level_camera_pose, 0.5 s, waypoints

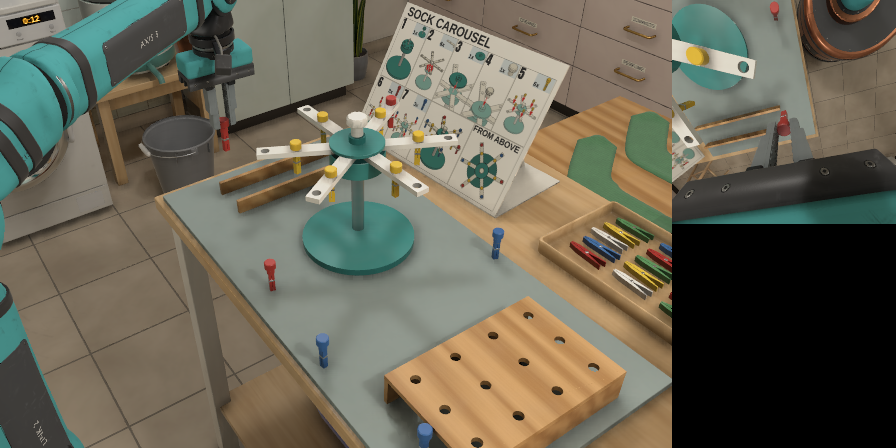R -203 564 1034, -1 100 1, -85 0 -52, 17. Camera 807, -2 61 79, 100 3 0
R449641509499600501415500448017

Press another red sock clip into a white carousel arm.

R467630495500600500415500448000
